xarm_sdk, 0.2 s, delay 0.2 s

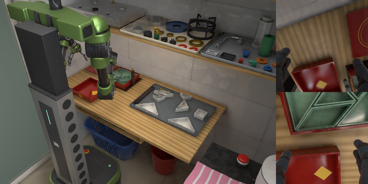R 444 83 86, 1 0 -100, -4 -100 0, 126, tips 0 -75 145, 12 74 147, -12 74 147. L 401 345 177, 0 0 -100, 91 -41 0, 126, tips 0 75 145, 12 -74 147, -12 -74 147. Base. Camera -796 -1097 1183, 66 47 -59, 57 -82 -1
right.set_servo_cartesian([444.2, 83.1, 85.8, -180.0, -0.6, -2.1])
right.set_gripper_position(850)
right.move_thumb(0.0, -74.9, 145.3)
right.move_index(11.5, 74.0, 146.8)
right.move_middle(-11.5, 74.1, 146.8)
left.set_servo_cartesian([401.1, 345.3, 176.5, -179.9, 0.1, 66.0])
left.set_gripper_position(850)
left.move_thumb(0.0, 75.2, 145.4)
left.move_index(11.5, -74.1, 146.5)
left.move_middle(-11.5, -74.1, 146.5)
base.move(0.0, 0.0, 0.0)

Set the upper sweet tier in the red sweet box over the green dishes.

right.set_servo_cartesian([332.8, 137.8, 78.9, -179.8, 0.1, -1.4])
right.move_thumb(0.0, -74.8, 145.3)
right.move_index(11.5, 73.4, 146.8)
right.move_middle(-11.5, 74.0, 146.9)
left.set_servo_cartesian([401.3, 345.7, 176.7, -179.9, -0.1, 66.0])
base.move(0.1, 0.0, 0.0)
